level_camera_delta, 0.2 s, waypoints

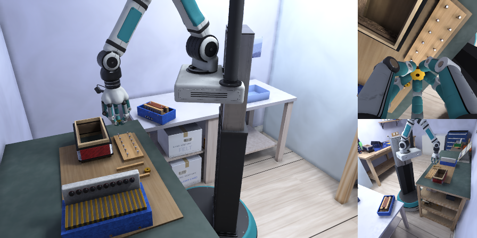R -250 492 986, 4 100 2, 100 -4 2, 18, tips 0 -17 146, 17 -5 146, 11 14 146, -10 13 146, -16 -5 146. Base. Camera 1510, 0 44 90, 100 1 0

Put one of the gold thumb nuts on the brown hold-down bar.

R453504551501511500485t500512493i482503490m486486489r512486489l518507488 B500500500
